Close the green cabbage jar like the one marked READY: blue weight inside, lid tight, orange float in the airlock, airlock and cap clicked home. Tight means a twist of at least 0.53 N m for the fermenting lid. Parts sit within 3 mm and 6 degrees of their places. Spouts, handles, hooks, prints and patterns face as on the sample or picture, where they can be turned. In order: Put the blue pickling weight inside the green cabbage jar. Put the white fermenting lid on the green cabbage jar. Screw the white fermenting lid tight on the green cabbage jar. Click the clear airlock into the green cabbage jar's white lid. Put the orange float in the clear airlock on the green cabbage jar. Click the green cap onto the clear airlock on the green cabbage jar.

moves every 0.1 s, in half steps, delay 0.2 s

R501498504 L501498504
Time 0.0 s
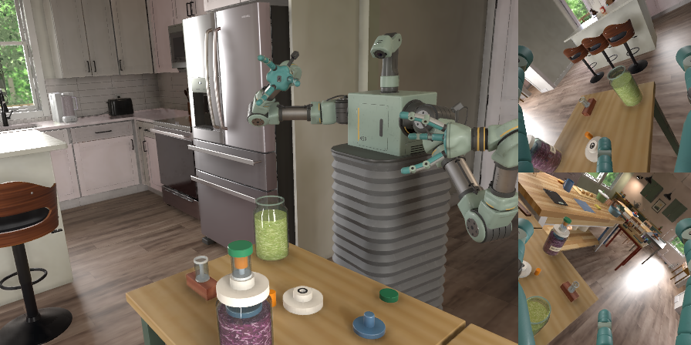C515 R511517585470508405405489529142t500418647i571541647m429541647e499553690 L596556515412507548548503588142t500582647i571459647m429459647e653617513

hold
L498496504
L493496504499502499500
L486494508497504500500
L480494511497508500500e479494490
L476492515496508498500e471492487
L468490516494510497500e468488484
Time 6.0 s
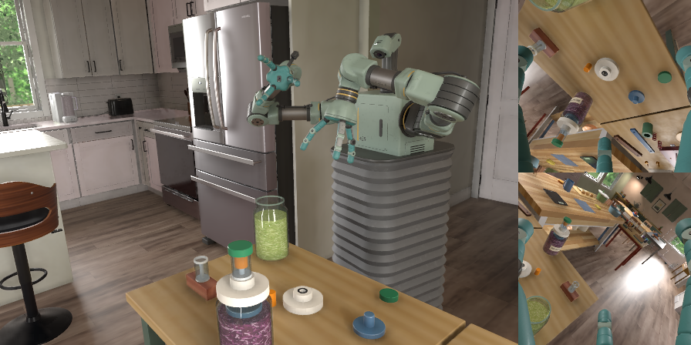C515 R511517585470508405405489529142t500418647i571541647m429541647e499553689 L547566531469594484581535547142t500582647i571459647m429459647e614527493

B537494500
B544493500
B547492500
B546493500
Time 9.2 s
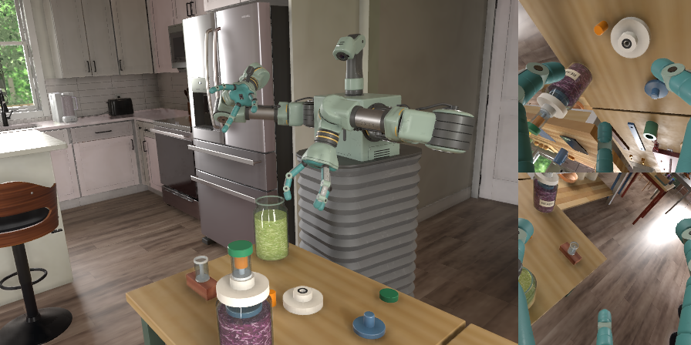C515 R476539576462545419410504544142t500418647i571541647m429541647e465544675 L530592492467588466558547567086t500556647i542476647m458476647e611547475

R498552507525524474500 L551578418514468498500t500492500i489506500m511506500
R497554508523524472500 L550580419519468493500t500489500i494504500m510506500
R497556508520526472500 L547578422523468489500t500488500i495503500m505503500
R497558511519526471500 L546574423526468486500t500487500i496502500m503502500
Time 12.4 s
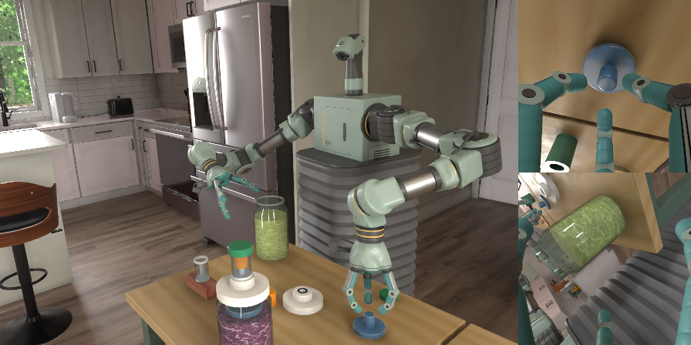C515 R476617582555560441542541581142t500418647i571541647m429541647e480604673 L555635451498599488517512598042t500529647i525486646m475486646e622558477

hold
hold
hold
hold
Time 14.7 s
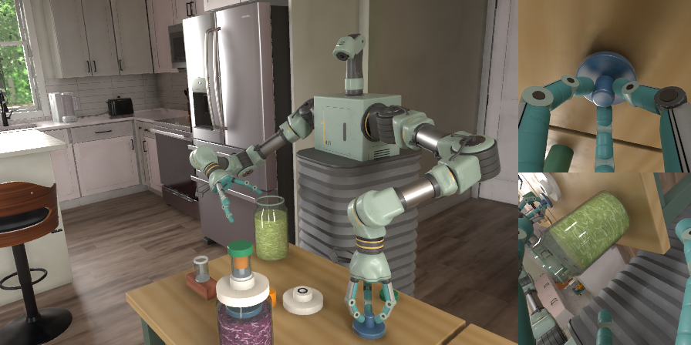C515 R478617581555559441543540581142t500418647i571541647m429541647e480604673 L555641451498599488517512598021t500517647i517490647m483490647e621560476

Lt500493496i492505496m509506495
Lt500487493i485510491m516510490
Lt500484491i480512488m520512488
Lt500485492
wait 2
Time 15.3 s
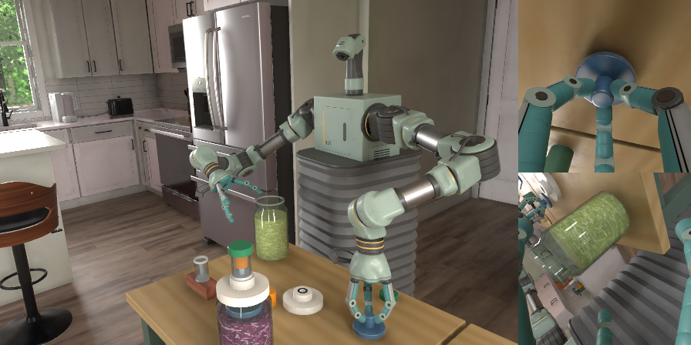C515 R478617581555559441543540581142t500418647i571541647m429541647e480604673 L555642451498599488517512598018t500515646i515491646m485491646e621560476

L500494503
hold
L498494504
hold
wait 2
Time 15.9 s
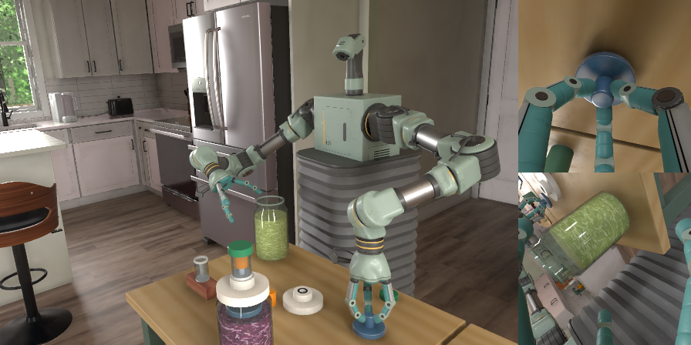C515 R478617581555559441543540581142t500418647i571541647m429541647e480604673 L555642451498599488517512598018t500515646i515491646m485491646e621560476

L501480501
L501462504
L495432515500494500500
L488408531500486500500
L476394550501474501500
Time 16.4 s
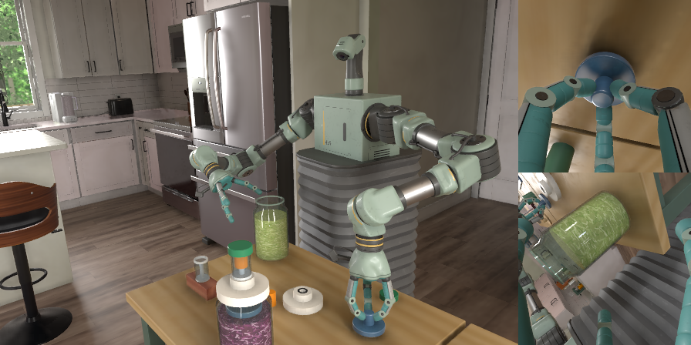C515 R478617581555559441543540581142t500418647i571541647m429541647e480604673 L555638451498599488517512598018t500515646i515491646m485491646e622559477

L467396567503464500500
L458406581503458500500
L454416591503456500500
L451424599503456500500
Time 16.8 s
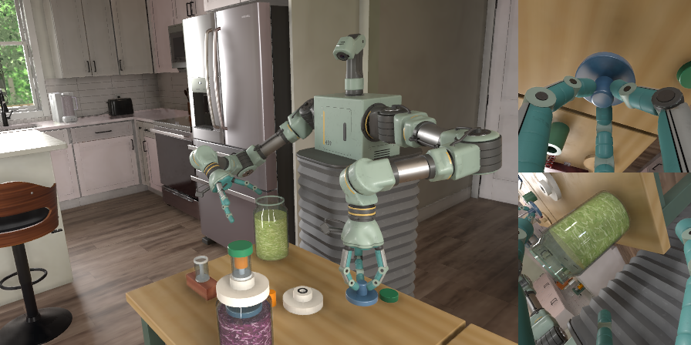C515 R478617581555559441543540581142t500418647i571541647m429541647e480604673 L550620461499599489500511599018t500515646i515491646m485491646e620555476

L449432603501456499500e428476494
L449438606501456499500
L448444608501456499500
L448448610501456499500
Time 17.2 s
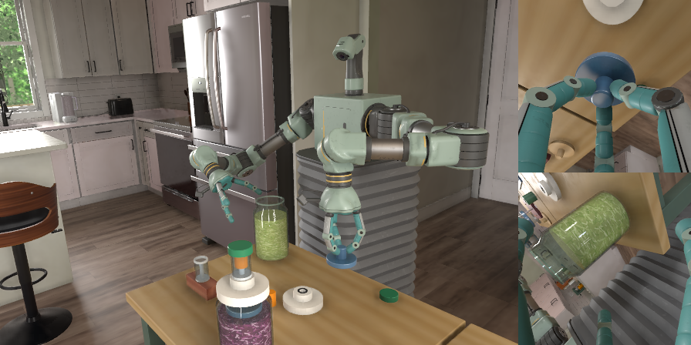C515 R478617581555559441543540581142t500418647i571541647m429541647e480604673 L541607478502600490473510596018t500515646i515491646m485491646e608551475

L446452612501454499500
L445456613500454500500
L443460615500454500500
L443464615500456500500
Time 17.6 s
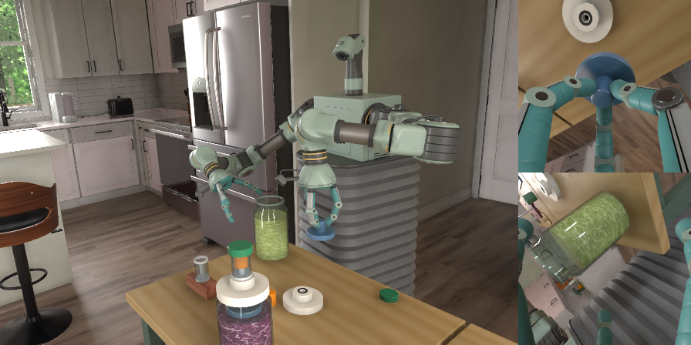C515 R478617581555559441543540581142t500418647i571541647m429541647e480604673 L532599498506600492447510584018t500515646i515491646m485491646e590548476

L445468616501456499500
L445472616500456497500
L445474616499454499500
L443476615499454499500
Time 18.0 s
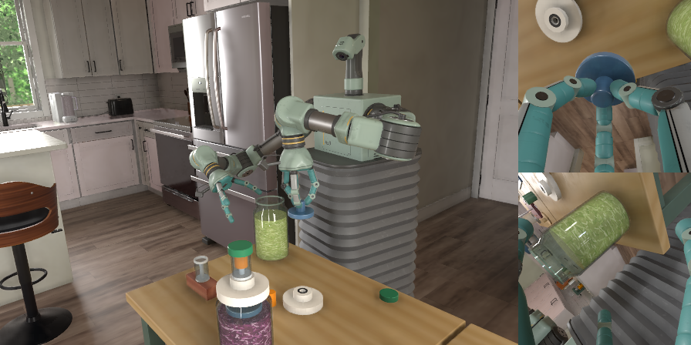C515 R478617581555559441543540581142t500418647i571541647m429541647e480604673 L521593518508599494426510566018t500515646i515491646m485491646e569546482

L443480615499456499500
L446484612499464499500
L451490605499472499500
L463496580500484500500
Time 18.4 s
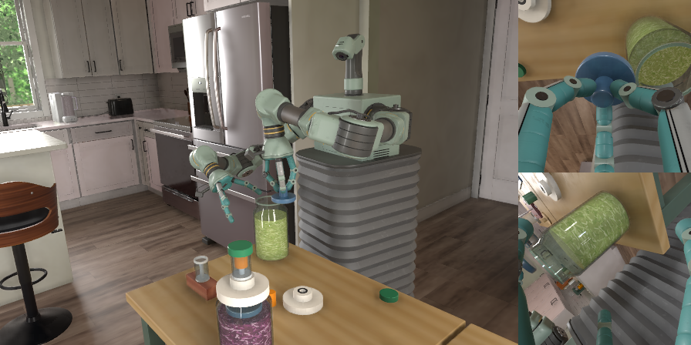C515 R478617581555559441543540581142t500418647i571541647m429541647e480604673 L510589539511599495411512543018t500515646i515491646m485491646e548546494

L476500553500492500500
L491500525
hold
hold
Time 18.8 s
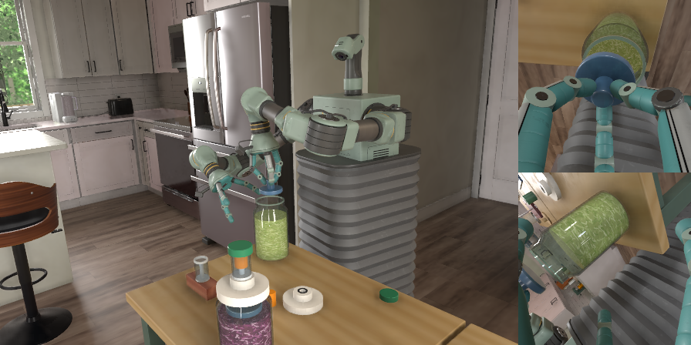C515 R478617581555559441543540581142t500418647i571541647m429541647e480604673 L503589553512599496407513534018t500515646i515491646m485491646e539547503

hold
hold
hold
hold
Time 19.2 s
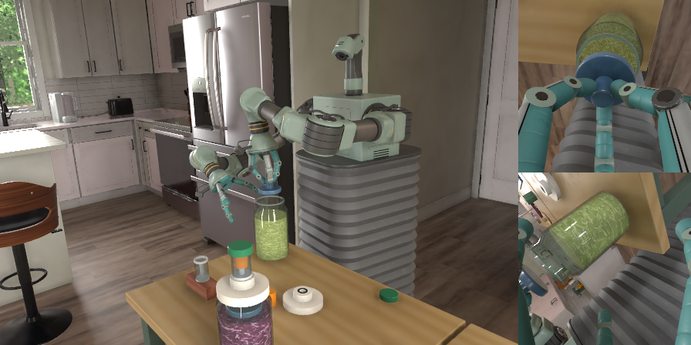C515 R478617581555559441543540581142t500418647i571541647m429541647e480604673 L503589554512599496407513534018t500515646i515491646m485491646e539547503

L504498499
hold
hold
L504498499
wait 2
